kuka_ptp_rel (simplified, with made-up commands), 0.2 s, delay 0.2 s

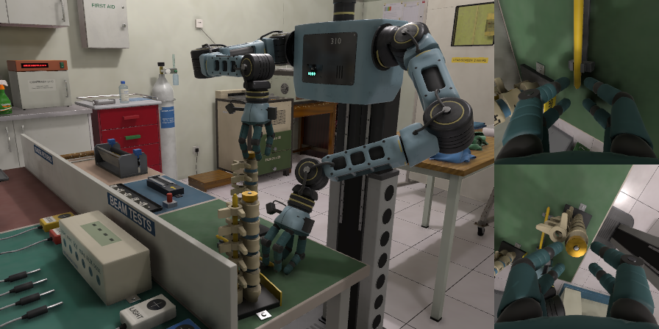R joints 81 19 -90 105 81 -89 -118, 388 1 236, 0 0 -100, -92 -40 0, 37, tips 19 -26 131, 19 27 131, -19 27 131, -19 -27 131. L joints 39 45 -79 97 19 -57 73, 493 195 26, 50 2 -87, -87 -4 -50, 19, tips 19 18 131, 19 -17 131, -19 -17 131, -19 17 131. Torso joints 817. Base. Camera 1064 781 484, -61 -74 -26, -77 64 0

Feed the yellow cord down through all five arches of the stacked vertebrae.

R: PTP_REL {A1 0.54, A2 0.36, A3 -0.48, A4 0.47, A5 0.40, A6 0.36, A7 -7.83}
R: GRIP(37.3)
L: PTP_REL {A1 0.03, A2 -0.07, A3 0.01, A4 -0.26, A5 0.09, A6 0.17, A7 -0.12}
L: GRIP(19.1)
